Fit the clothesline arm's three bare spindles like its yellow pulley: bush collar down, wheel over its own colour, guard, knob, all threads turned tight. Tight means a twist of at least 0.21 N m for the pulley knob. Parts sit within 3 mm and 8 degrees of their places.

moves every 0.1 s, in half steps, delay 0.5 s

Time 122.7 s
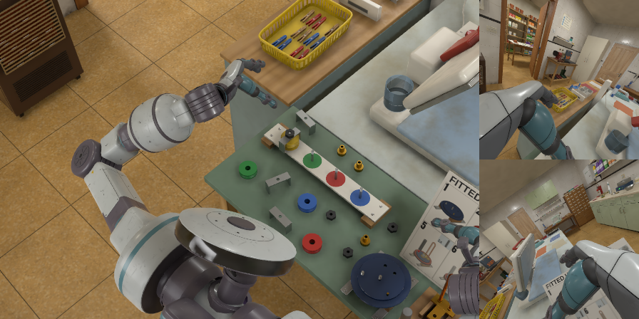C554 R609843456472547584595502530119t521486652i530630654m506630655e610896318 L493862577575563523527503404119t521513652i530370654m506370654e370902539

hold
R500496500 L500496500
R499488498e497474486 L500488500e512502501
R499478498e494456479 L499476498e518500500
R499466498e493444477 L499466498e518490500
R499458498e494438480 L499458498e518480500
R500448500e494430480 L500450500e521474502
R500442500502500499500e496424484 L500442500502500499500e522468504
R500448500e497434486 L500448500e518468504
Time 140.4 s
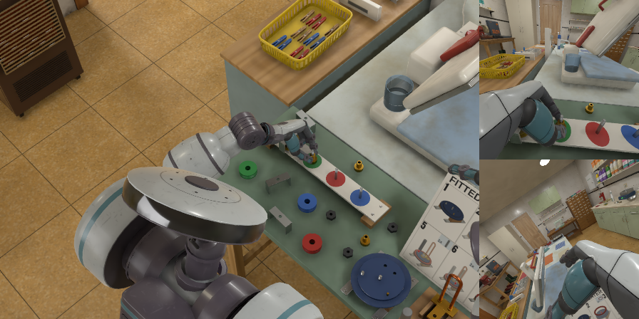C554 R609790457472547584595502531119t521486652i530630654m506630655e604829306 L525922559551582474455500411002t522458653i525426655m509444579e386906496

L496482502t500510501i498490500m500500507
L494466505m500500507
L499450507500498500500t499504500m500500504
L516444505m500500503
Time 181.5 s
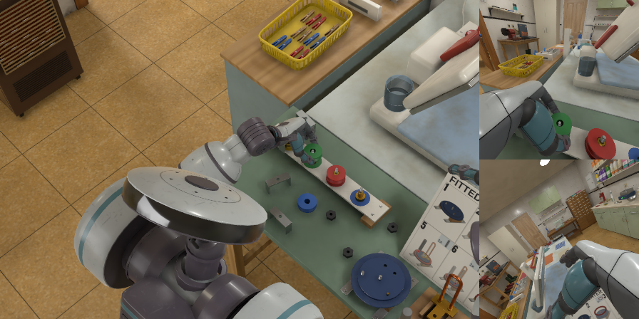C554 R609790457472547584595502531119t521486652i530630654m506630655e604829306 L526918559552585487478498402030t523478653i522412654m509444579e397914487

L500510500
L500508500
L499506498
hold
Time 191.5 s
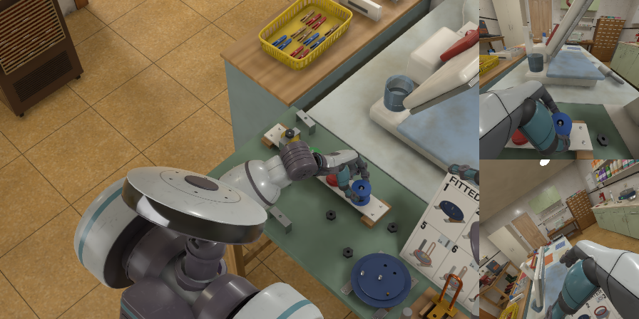C554 R609790457472547584595502531119t521486652i530630654m506630655e604829306 L559918526547584472452497413031t522478653i522411655m509444578e419918484

L500512500
L500512500
L500510500
hold
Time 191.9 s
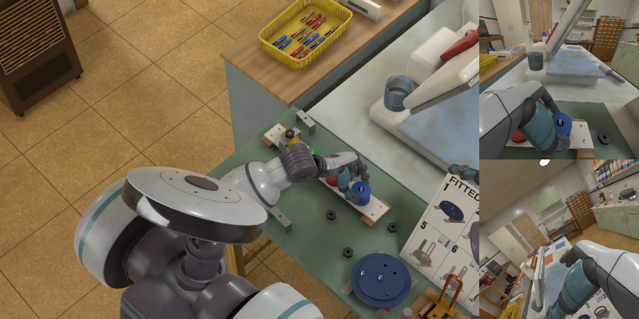C554 R609790457472547584595502531119t521486652i530630654m506630655e604829306 L559920526547583472452498413031t522478653i522411655m509444578e418918484

hold
Lt501487498i501512498
Lt500496500i500503500
L500500500500498500500t500501500i500499500
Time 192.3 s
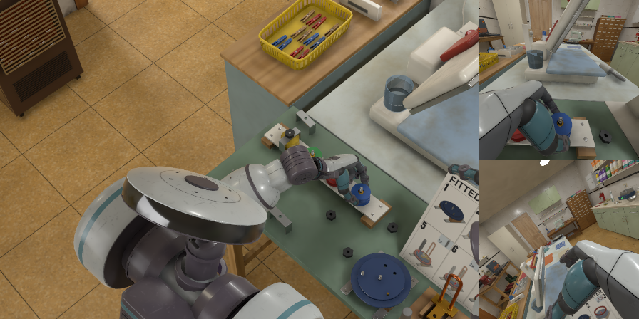C554 R609790457472547584595502531119t521486652i530630654m506630655e604829306 L559923526547583472452497413031t522478653i522411655m509444578e418919483

L500500500500496500500
L499500498498494501500t500501500
L500500500500494500500i500499500
L500500500500494500500t500503500i499497500
L500500500500494500500t500507500i500491500m500501505
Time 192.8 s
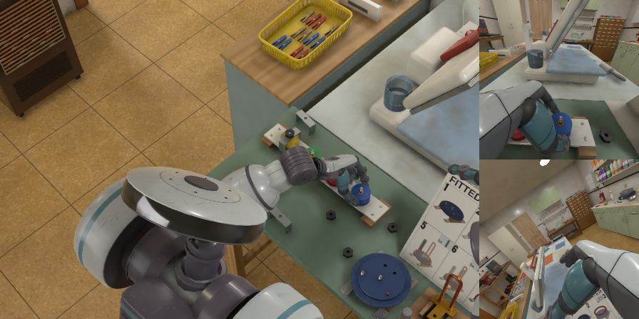C554 R609790456472547584595502531119t521486652i530630654m506630655e604829306 L559923526547583472452498412032t522479653i522409655m509444578e418919483

Lt499509500i499488500m500502509
L500496500t499510500i500488500m500501510
L495482503t499510500i500489500m500500508
L483468506500502500500t500511500i500490500m500499506
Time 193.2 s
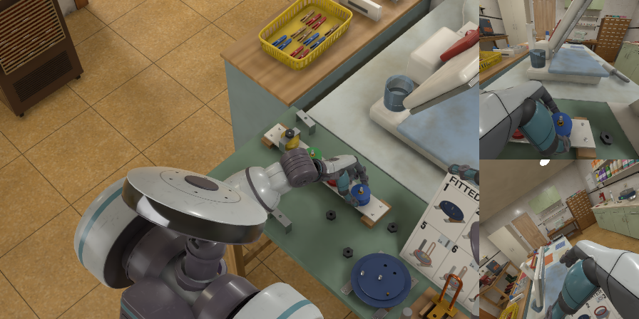C554 R609790456472547584595502531119t521486652i530630654m506630655e604829306 L559923526549583474456497410035t522481653i522408655m509444578e418920480

L464462514500510500500i500492500m500500504
L445464519500518500500t500504500
L424466528502524499500
L413466531502528499500
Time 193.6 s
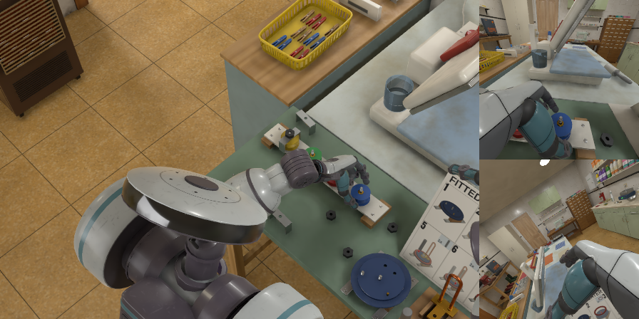C554 R609790456472547584595502531119t521486652i530630654m506630655e604829306 L558921526549583474457497410052t521492654i521394655m509446589e419920480

L407470534500530500500t500499500
L405476533500532500500
L403492534501534502500
L403504534500534500500
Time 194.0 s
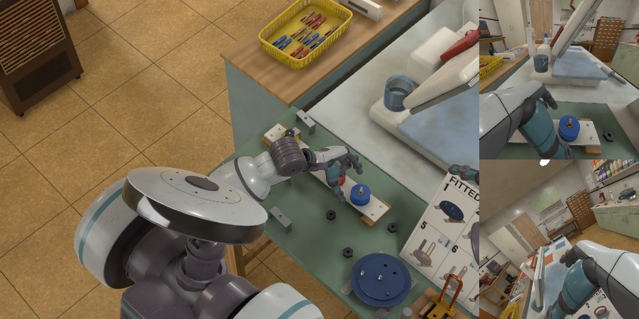C554 R610790456472547584595502531119t521486652i530630654m506630655e604829306 L547914529546584470447498415063t521499654i521386655m509446593e408915488

L406518532500532500500
L410526530500530500500
L421530529500526500500
L431528527500522500500
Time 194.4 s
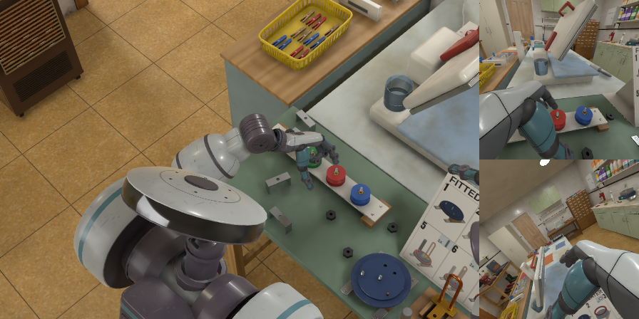C554 R609790456472547584595502531119t521486652i530630654m506630655e604829306 L527909536538584462430499429063t521499654i521386655m509446593e387904499

L443526520500520500500
L455522514500516500500
L475522504
L491520496499504503500
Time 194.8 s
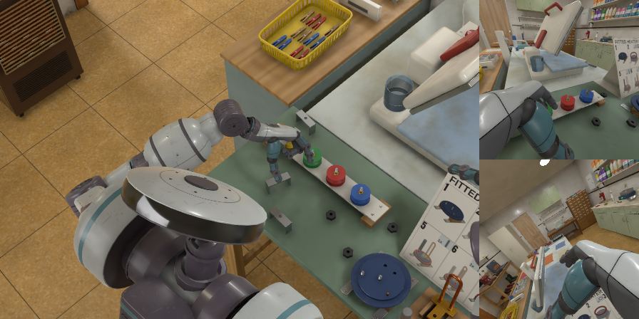C554 R609790457472547584595502531119t521486652i530630654m506630655e604829306 L508913542529585455416500446063t521499654i521386655m509446593e371894502

L500512496
hold
L500500500500500500500
hold
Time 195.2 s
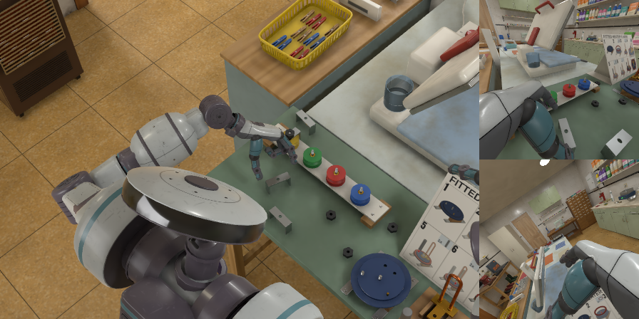C554 R609790457472547584595502531119t521486652i530630654m506630655e604829306 L498918545524585453411501455063t521499654i521386655m509446593e365890502

hold
hold
hold
hold
L504512494t500498500i500503500
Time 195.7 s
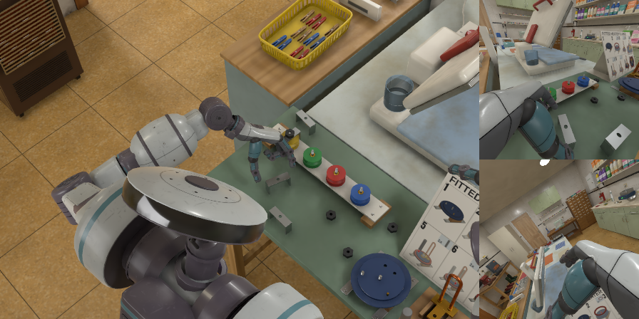C554 R609790457472547584595502531119t521486652i530630654m506630655e604829306 L498919544523585452410500456063t521499654i521386655m509446593e365891502

L507522487t500496500i500504500
L508528485500502500500i500504500
L507524487t500497500i500504500
L505520488t500496500i500504500
L503514492i500504500
L503508496t500496500i500504500
Lt500497500i500504500
